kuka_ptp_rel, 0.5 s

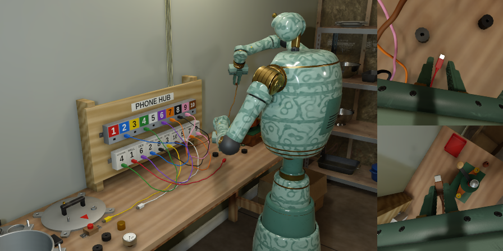R joints 121 38 -118 105 -126 98 -102, 507 -247 386, 31 -29 -91, -69 -72 0, 14. L joints 18 29 -49 107 58 -78 11, 377 67 79, 24 -43 -87, -88 -48 0, 26. Torso joints 448. Base. Camera -655 1543 818, 62 -72 -32, -76 -65 -2

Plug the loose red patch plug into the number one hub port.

R: GRIP(0.2)
L: PTP_REL {A1 0.13, A2 -1.05, A3 -0.98, A4 -2.41, A5 -0.57, A6 1.71, A7 -2.52}
